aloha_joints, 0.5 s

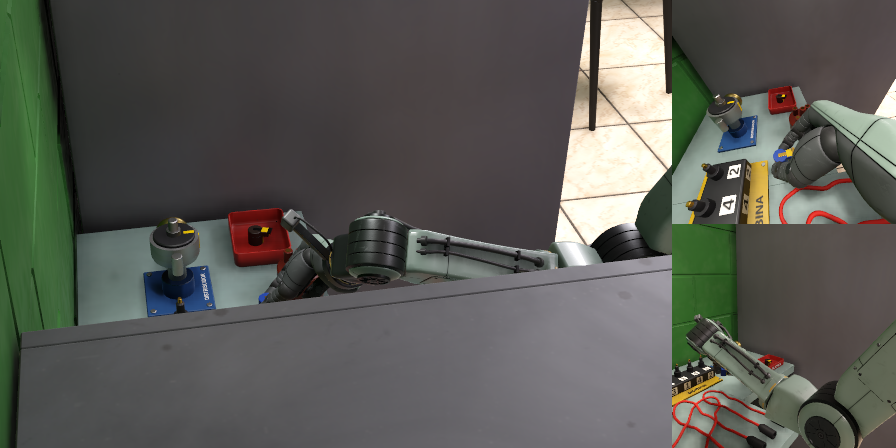R joints -19 24 84 -41 -86 122, 745 73 70, 65 9 -76, -2 -99 -14, 8, tips 19 36 149, 21 74 150, 8 52 81, -14 49 72. Torso joints 703. Camera 433 1272 1031, 15 -82 -56, -98 -18 1
[-0.334, 0.413, 1.468, -0.720, -1.493, 2.127, 0.07, 0.019, 0.036, 0.149, 0.021, 0.074, 0.150, 0.008, 0.052, 0.081, -0.014, 0.049, 0.072, 0.703]

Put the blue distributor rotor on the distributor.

[-0.229, 0.630, 1.325, -0.668, -1.488, 1.993, 0.00, 0.021, 0.047, 0.146, 0.022, 0.062, 0.147, 0.008, 0.053, 0.076, -0.014, 0.050, 0.069, 0.703]
